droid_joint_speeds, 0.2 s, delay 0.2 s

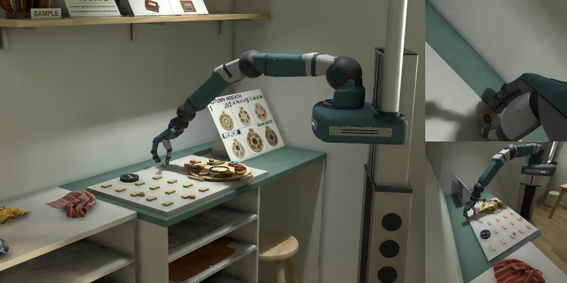R joints 27 82 49 12 0, 732 -322 47, -1 0 -100, 89 -45 -1, 31, tips 15 24 124, 24 69 125, 6 70 126. Torso joints 767. Base. Camera 251 1897 676, 12 -96 -24, -99 -12 0

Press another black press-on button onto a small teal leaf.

[0.00, 0.01, 0.00, -0.01, 0.00, 0.68, 0.000, 0.000, 0.000, 0.000, 0.000, 0.000, 0.000, 0.000, 0.000, 0.000, 0.000, 0.000, 0.00]
